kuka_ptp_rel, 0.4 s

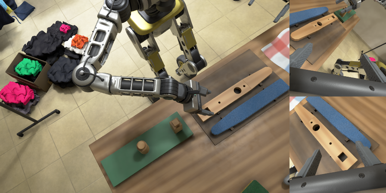R joints 81 60 -89 108 -90 42 -9, 500 -149 128, 39 56 -73, 82 -57 0, 79. L joints 2 58 16 116 -61 82 -29, 361 242 214, 17 -87 -46, -87 -35 35, 110. Torso joints 370. Base. Camera 705 -429 998, -40 11 -91, 57 81 -16

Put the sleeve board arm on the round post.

R: PTP_REL {A1 -2.14, A2 -9.76, A3 3.49, A4 -10.52, A5 13.86, A6 6.81, A7 -23.28}
